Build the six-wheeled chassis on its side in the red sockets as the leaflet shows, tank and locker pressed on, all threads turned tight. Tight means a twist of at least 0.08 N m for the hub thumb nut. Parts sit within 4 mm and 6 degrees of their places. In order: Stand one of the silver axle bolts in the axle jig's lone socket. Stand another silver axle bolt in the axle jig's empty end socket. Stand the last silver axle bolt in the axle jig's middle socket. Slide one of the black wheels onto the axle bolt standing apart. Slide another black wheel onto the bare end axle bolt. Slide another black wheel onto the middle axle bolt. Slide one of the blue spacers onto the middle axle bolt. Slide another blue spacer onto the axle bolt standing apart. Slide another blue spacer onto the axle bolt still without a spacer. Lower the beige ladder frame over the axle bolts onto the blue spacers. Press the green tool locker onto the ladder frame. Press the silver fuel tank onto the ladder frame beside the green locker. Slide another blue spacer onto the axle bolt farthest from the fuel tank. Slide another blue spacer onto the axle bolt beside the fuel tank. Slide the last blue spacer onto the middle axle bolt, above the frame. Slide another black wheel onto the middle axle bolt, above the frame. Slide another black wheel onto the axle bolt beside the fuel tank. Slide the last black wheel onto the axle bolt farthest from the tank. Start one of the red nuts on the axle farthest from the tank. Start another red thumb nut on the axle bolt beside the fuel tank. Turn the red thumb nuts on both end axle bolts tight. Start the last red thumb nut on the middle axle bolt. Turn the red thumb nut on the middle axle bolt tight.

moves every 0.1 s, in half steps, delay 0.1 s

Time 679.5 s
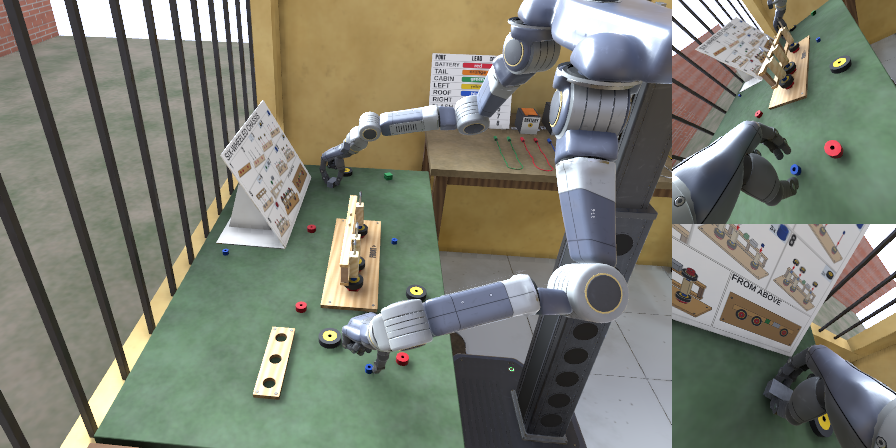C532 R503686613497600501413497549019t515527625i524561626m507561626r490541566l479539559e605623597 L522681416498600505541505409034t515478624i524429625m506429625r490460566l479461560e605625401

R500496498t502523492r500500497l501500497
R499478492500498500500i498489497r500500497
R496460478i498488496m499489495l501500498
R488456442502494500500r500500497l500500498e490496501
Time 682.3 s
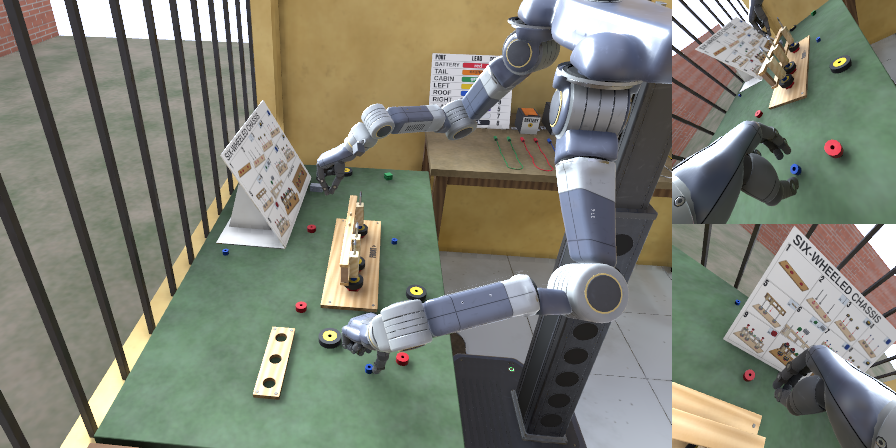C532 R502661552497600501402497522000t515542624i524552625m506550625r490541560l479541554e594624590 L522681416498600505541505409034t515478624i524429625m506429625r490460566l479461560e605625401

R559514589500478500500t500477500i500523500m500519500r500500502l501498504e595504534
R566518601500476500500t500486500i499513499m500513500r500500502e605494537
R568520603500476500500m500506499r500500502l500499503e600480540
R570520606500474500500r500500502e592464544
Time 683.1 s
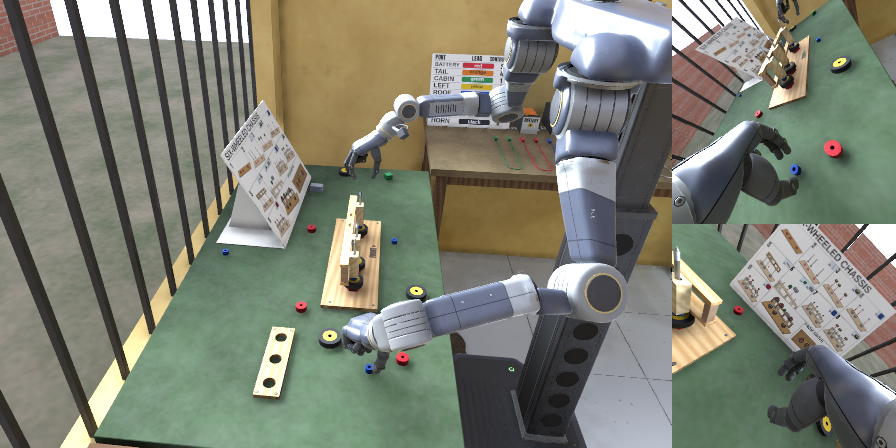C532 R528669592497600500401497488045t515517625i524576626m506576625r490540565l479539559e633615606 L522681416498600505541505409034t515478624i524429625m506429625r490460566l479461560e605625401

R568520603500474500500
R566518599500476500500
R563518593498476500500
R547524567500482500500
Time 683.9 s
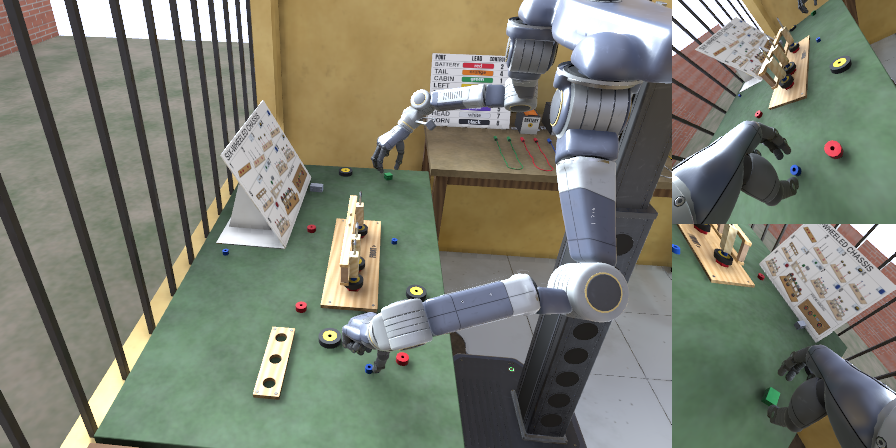C532 R550680625497600498408497462045t515517625i524576626m506577625r490540566l479539559e641610607 L522681417498600505541505409034t515478624i524429625m506429625r490460566l479461560e605625401

hold
hold
R504510500t500506500i500494500m500496501
R506522501
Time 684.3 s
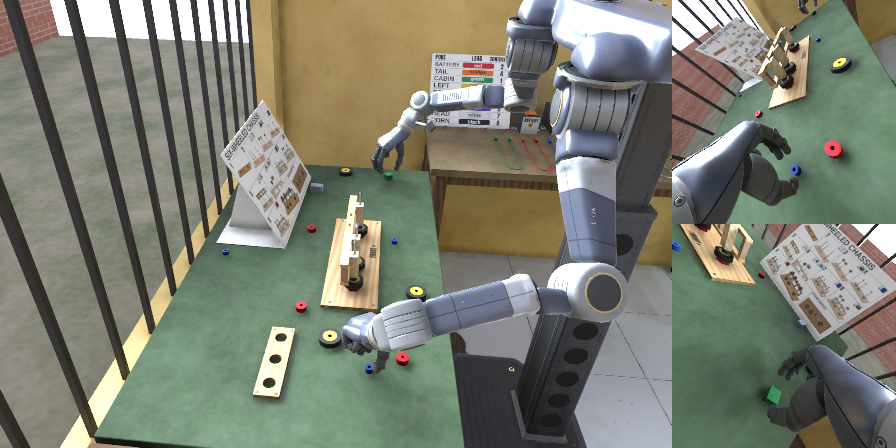C532 R550681626497600499408497462044t515517625i524576626m506576625r490540566l479539559e641610607 L522681417498600505541505409034t515478624i524429625m506429625r490460566l479461560e605625401

R506524501t500505500i500493500m500495500
R502520498t500505500i500493500m500494500
R502514500502498500500t500505500i500493500m500494500
Rt500505500i500493500m500494500
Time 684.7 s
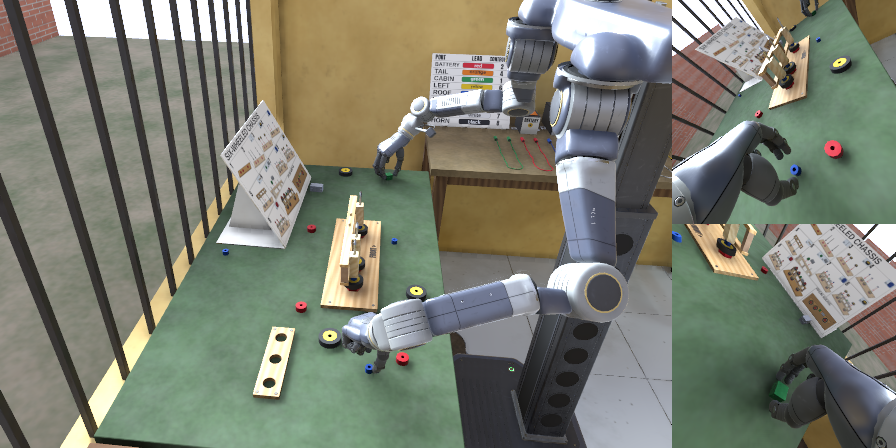C532 R551686626497600499408497461029t515524625i524567626m506569626r490540566l479539559e640613606 L522681417498600505541505409034t515478624i524429625m506429625r490460566l479461560e605625401

R502500500500500500500t500505500i500493500m500494500
Rt499505500i500493500m500494500
Rt500500499i500498499m500494499
Rt500506498i499495498m500497498
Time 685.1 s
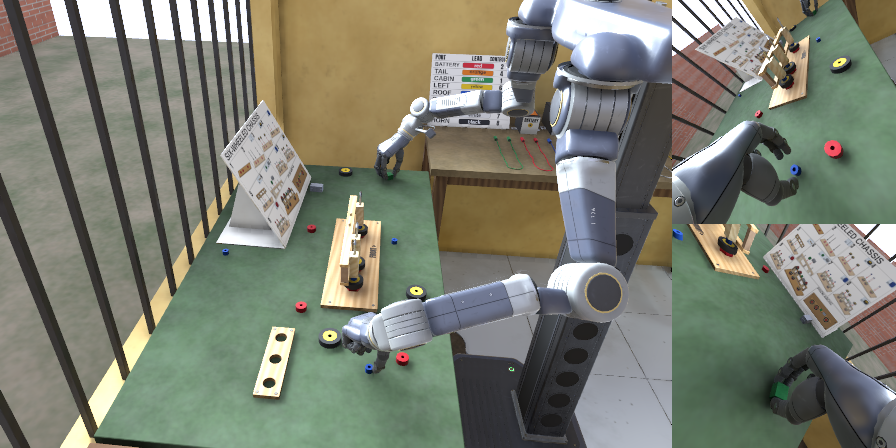C532 R551686626497600499408497461019t515527625i524560627m506563626r490540566l479539559e639613606 L522681417498600505541505409034t515478624i524429625m506429625r490460566l479461560e605625401

Rt502516495i499492497m500495497r500500498l500501498
Rt502524492i498489496m500493496r500500497l501500497
Rt503526492i498488496m500491496r500500497l501501497
Rt502524492m500490496r500500497l501501498
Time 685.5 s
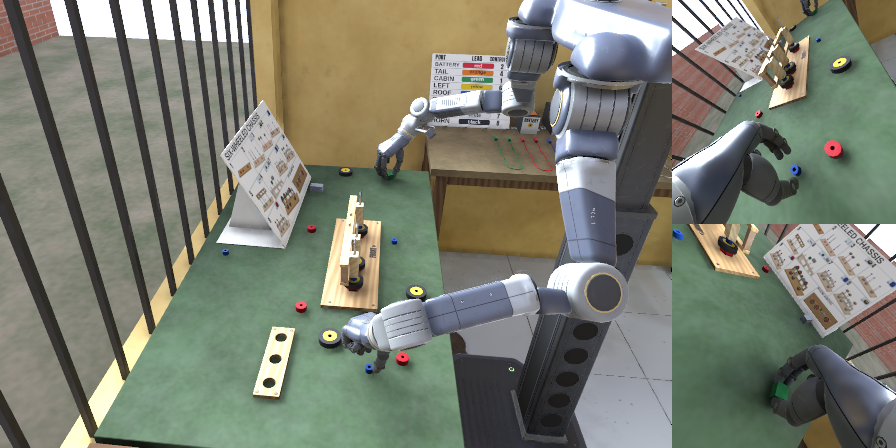C532 R551687626497600499408497461017t515529624i524560626m506562625r490540563l479539557e639613606 L522681417498600505541505409034t515478624i524429625m506429625r490460566l479461560e605625401

R500496498i497487495m499490496r500500497l500500498
R499480492t503523492r500500497l500500498e507488509
R496462481500502500500r500500497l500500498e515480510
R487456448500506500500e522486502
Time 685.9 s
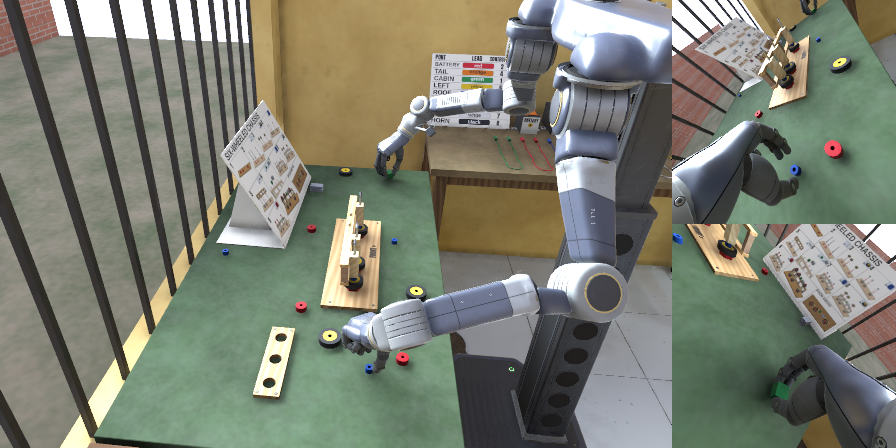C532 R550684625497600499408497461017t515529624i523560626m506562625r490540560l479540554e640612606 L522681417498600505541505409034t515478624i524429625m506429625r490460566l479461560e605625401

R475456415500512500500r500501497l500501498e522490498
R468456398500514500500
R469454394500512500500
R469454392500512500500r499501499l500501499
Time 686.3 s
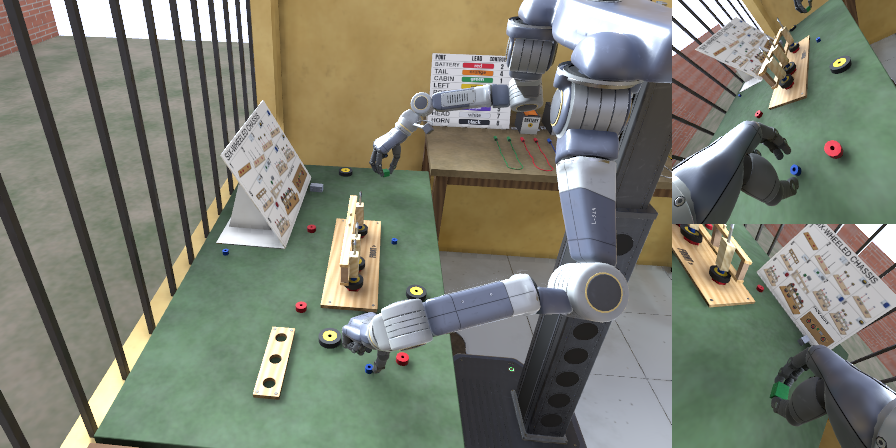C532 R544674606498600500405498469017t515529624i523560626m506562625r490541557l478541552e644609607 L522681416498600505541505409034t515478624i524429625m506429625r490460566l479461560e605625401

R467456392498514500500
R467456392498514502500
R469456394500514502500r500501499
R469456394500514500500
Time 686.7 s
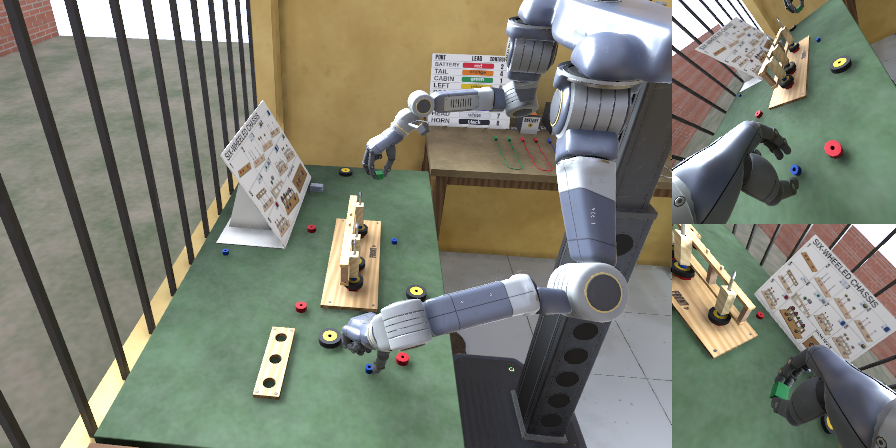C532 R537664582497600500402497478017t515529624i523560626m506562625r490542556l478542551e640613605 L522681417498600505541505409034t515478624i524429625m506429625r490460566l479461560e605625401

R469456394500514500500
R468456396500514500500
R468456396500514500500
R468458396500512500500e397528463
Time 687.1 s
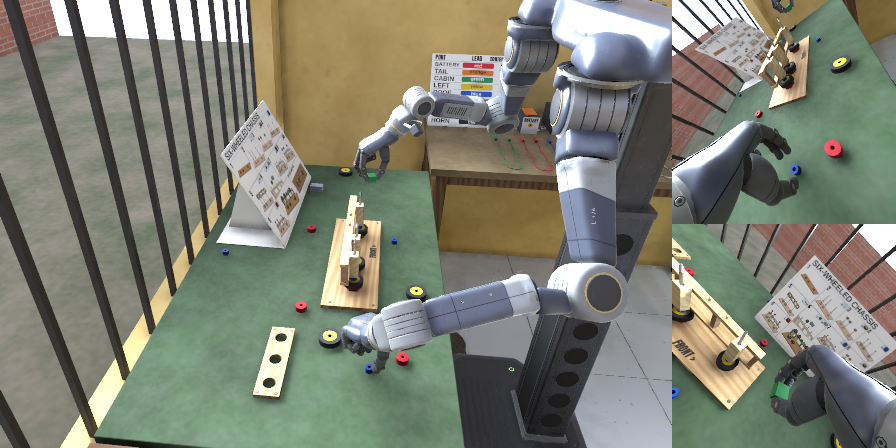C532 R529654558497600500401497489017t515529624i523560626m506562625r490543556l478542551e626624598 L522681416498600505541505409034t515478624i524429625m506429625r490460566l479461560e605625401

R470460398500512500500e388510470
R470460400500512500500e378490475
R470458398500512502500e373480469
R470458396498512502500e376474453
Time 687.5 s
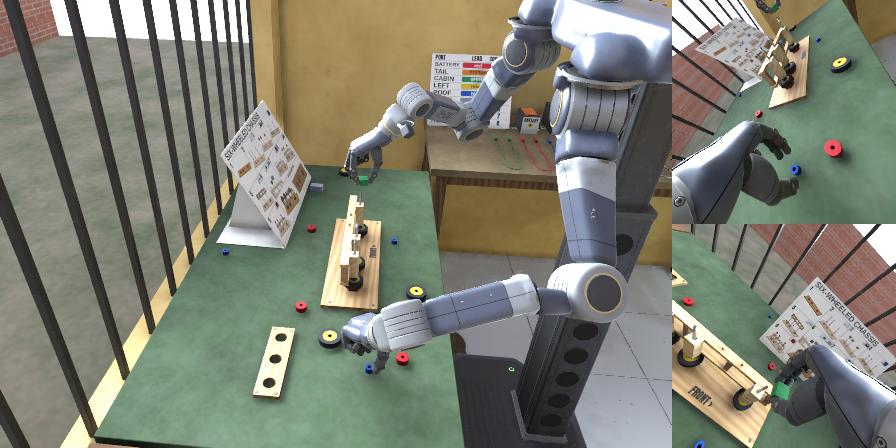C532 R522645536498600501400498499016t515529624i523560626m506561625r490543556l478542551e601626591 L522681416498600505541505409034t515478624i524429625m506429625r490460566l479461560e605625401

R470462396498512500500e384468440
R475480407500510502500
R482506424500508502500
R489538451
